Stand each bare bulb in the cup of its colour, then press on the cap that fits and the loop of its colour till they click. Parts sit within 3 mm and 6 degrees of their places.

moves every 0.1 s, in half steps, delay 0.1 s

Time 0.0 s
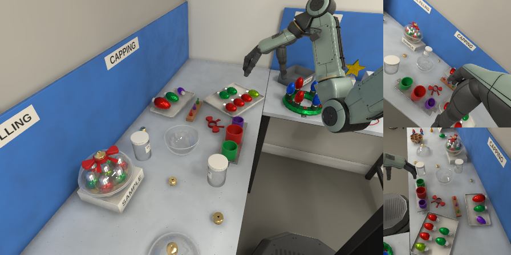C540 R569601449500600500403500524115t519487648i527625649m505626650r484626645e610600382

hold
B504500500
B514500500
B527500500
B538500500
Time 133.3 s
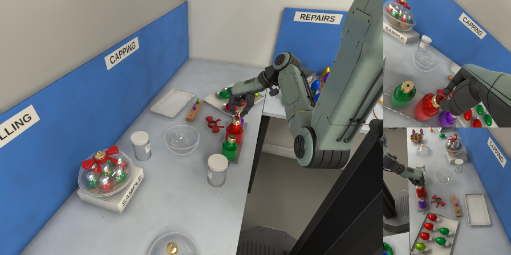C540 R547640440495600502409495541005t519538649i521573650m508553589r487549579e576597346

R508502514
R516506528
R513520523
R503534510
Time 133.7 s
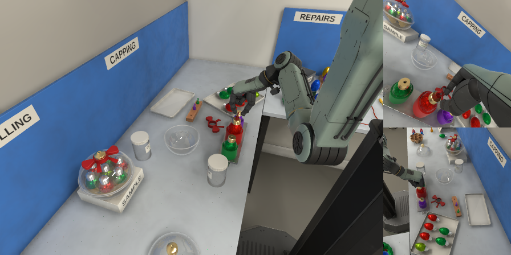C540 R549641444495600502409495541005t519538649i521573650m508553589r487549579e576597349

R500532500500506500500
R501520495502512499500
R503510494502522499500
R504504495500528500500
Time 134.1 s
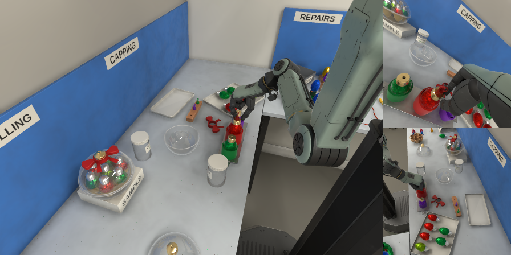C540 R549647444495600502412495547005t519538649i521573650m508553589r487549579e576597348

R503500498500526500500
R501500497500520500500
R497500495
R492500491500504500500
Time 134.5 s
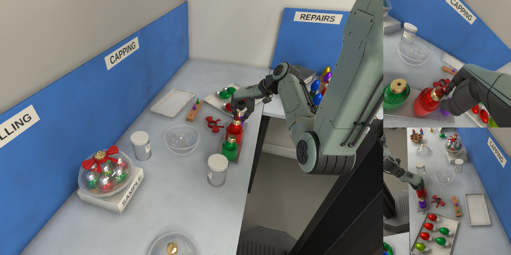C540 R550647443496600503421495562005t519538649i521573650m508553589r487549579e576597342

hold
hold
hold
hold
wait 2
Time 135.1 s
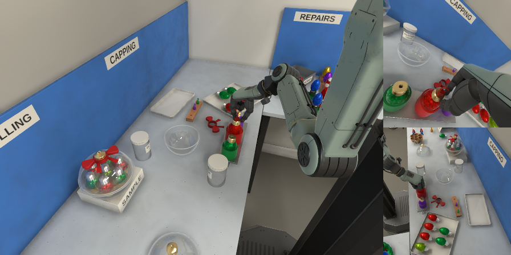C540 R549647442496600503422495562005t519538649i521573650m508553589r487549579e576597340

hold
R497500502
R494500501
hold
R497500499
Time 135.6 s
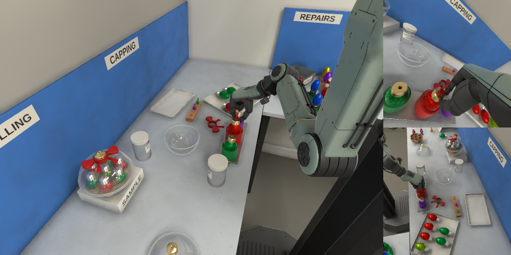C540 R548647442496600503422495562005t519538649i521573650m508553589r487549579e576597340

hold
hold
hold
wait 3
R504500502
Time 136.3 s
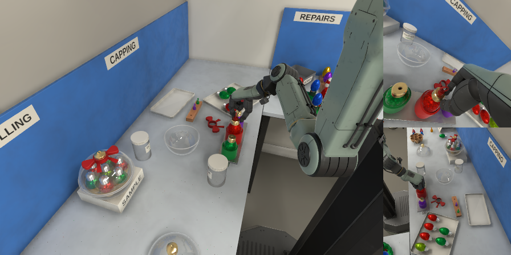C540 R548647442496600503422495562005t519538649i521573650m508553589r487549579e576597340

R508500507
R511500512
R508500509
hold
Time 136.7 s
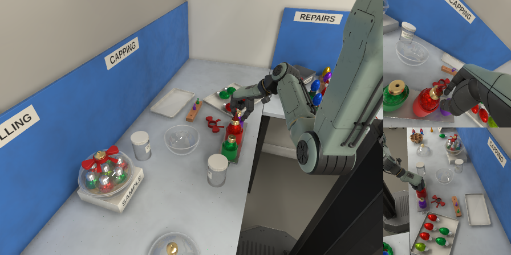C540 R549647444496600503422495562005t519538649i521573650m508553589r487549579e576597342

hold
hold
hold
hold
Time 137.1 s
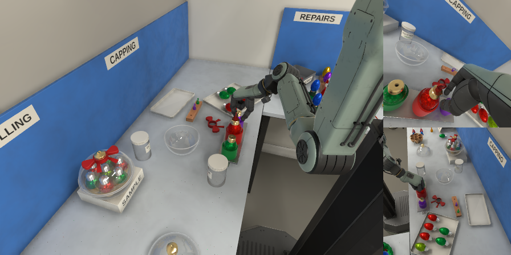C540 R549647444496600503422495562005t519538649i521573650m508553589r487549579e576597342

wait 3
R500482500t500497500i499504500
R498466504
R485458518500498500500
R466456538500496500500
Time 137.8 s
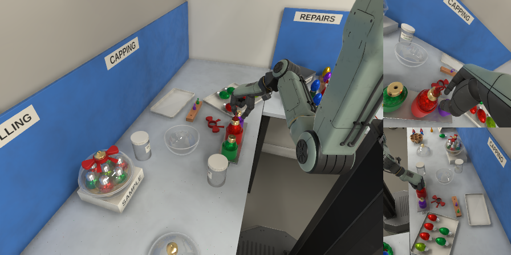C540 R549644444496600503422495562008t519537649i521575650m508553589r487549579e576597342

R450470557499494498500i500501500
R439490570499492498500
R434502575499492498500
R434506575499494498500
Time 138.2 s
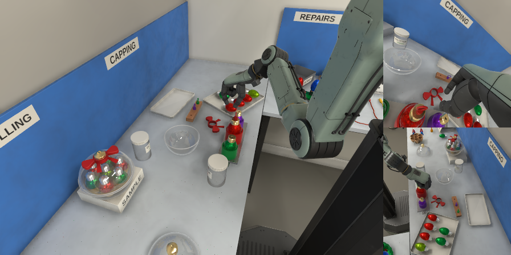C540 R539637456497600502419496559010t519536649i521577650m508553589r487549579e576597357

R433510573500494500500
R435514572500494500500
R436520574502494499500
R438524573502494499500
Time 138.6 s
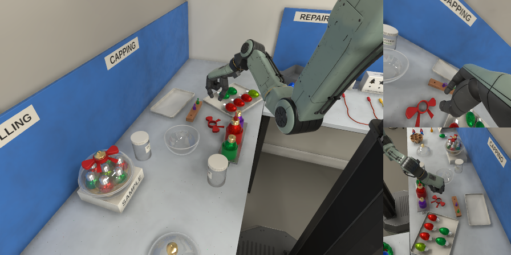C540 R524640472498600500416498555010t519536649i521577650m508553589r487549579e571593376

R439528567500494500500
R444530562500494500500
R451534556503494501500
R461536548503496501500
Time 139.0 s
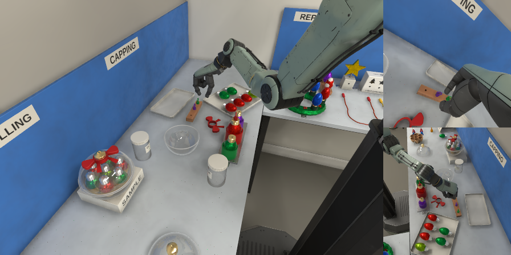C540 R510646487500600499414500550010t519536649i521577650m508553589r487549579e563585394

R470538536502496499500
R482534522
R493528508
R498514501
